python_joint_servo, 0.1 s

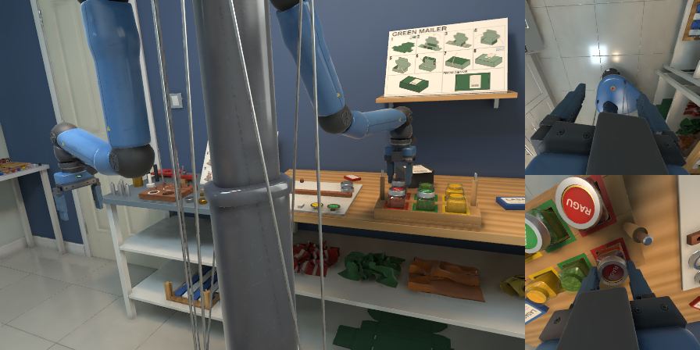R joints 76 17 72 0 -90 161, 189 -663 898, 0 0 -100, 84 54 0, 51. L joints 31 -7 111 0 -104 0, 345 376 945, 0 0 -100, 52 -86 0, 94. Torso joints 830. Base. Camera -803 215 1284, 91 -33 -26, -36 -93 -7
right.servo_j([1.330, 0.304, 1.262, -0.003, -1.569, 2.817])
right.gripper.move(0.051)
left.servo_j([0.543, -0.124, 1.933, 0.001, -1.810, -0.001])
left.gripper.move(0.094)
torso.move(0.830)
base.move(0.000, 0.000, 0.000)

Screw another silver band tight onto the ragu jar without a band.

right.servo_j([1.330, 0.305, 1.255, -0.003, -1.563, 2.924])
right.gripper.move(0.066)
left.servo_j([0.541, -0.124, 1.934, 0.000, -1.810, 0.001])
